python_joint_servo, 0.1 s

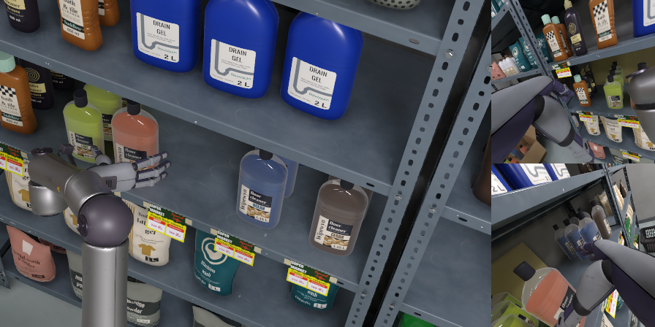R joints -25 30 102 84 -78 14, 576 -245 201, 90 -17 -41, -19 -98 -1, 106, tips 13 -27 129, 31 139 125, 6 145 130, -20 140 124. L joints -48 -5 129 -76 45 106, 415 68 321, 35 -26 -90, -93 -20 -31, 106, tips 17 12 136, 28 -115 137, 6 -116 138, -18 -116 134. Camera -635 -366 1674, 62 -8 -78, -4 -100 7
right.servo_j([-0.432, 0.520, 1.772, 1.472, -1.368, 0.246])
right.gripper.move(0.106)
right.move_thumb(0.013, -0.027, 0.129)
right.move_index(0.031, 0.139, 0.125)
right.move_middle(0.006, 0.145, 0.130)
right.move_ring(-0.020, 0.140, 0.124)
left.servo_j([-0.842, -0.080, 2.245, -1.331, 0.793, 1.849])
left.gripper.move(0.106)
left.move_thumb(0.017, 0.012, 0.136)
left.move_index(0.028, -0.115, 0.137)
left.move_middle(0.006, -0.116, 0.138)
left.move_ring(-0.018, -0.116, 0.134)

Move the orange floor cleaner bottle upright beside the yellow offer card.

right.servo_j([-0.484, 0.464, 1.873, 1.503, -1.412, 0.288])
right.move_thumb(0.013, -0.030, 0.128)
right.move_index(0.031, 0.139, 0.124)
right.move_middle(0.005, 0.145, 0.131)
left.servo_j([-0.842, -0.080, 2.245, -1.333, 0.794, 1.851])
